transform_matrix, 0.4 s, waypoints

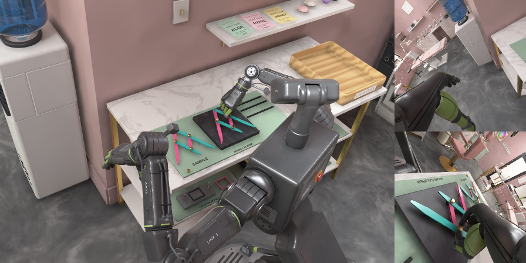R 449 -341 47, 20 0 -98, -2 100 0, 4, tips 18 32 106, 19 59 108, 7 43 68, -10 41 60, -22 40 55. L 344 372 357, 0 0 -100, -100 0 0, 96, tips 15 12 123, 21 -106 124, 4 -106 125, -13 -107 122, -28 -104 102. Base. Camera -251 913 1289, 41 -60 -69, -78 -62 7
right matrix: -0.979 -0.024 0.204 0.449 -0.024 1.000 0.001 -0.341 -0.204 -0.004 -0.979 0.047; gripper: 0.004; thumb: 0.018 0.032 0.106; index: 0.019 0.059 0.108; middle: 0.007 0.043 0.068; ring: -0.010 0.041 0.060; little: -0.022 0.040 0.055
left matrix: 0.000 -1.000 0.000 0.344 -1.000 0.000 0.000 0.372 0.000 0.000 -1.000 0.357; gripper: 0.096; thumb: 0.015 0.012 0.123; index: 0.021 -0.106 0.124; middle: 0.004 -0.106 0.125; ring: -0.013 -0.107 0.122; little: -0.028 -0.104 0.102
base: 0.000 0.000 0.000

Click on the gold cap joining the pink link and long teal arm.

right matrix: -1.000 -0.025 -0.001 0.448 -0.025 1.000 -0.006 -0.341 0.002 -0.006 -1.000 0.052; gripper: 0.008; thumb: 0.018 0.030 0.107; index: 0.018 0.064 0.108; middle: 0.007 0.043 0.072; ring: -0.010 0.040 0.064; little: -0.021 0.039 0.057
left matrix: 0.000 -1.000 -0.001 0.345 -1.000 0.000 -0.002 0.373 0.002 0.001 -1.000 0.356
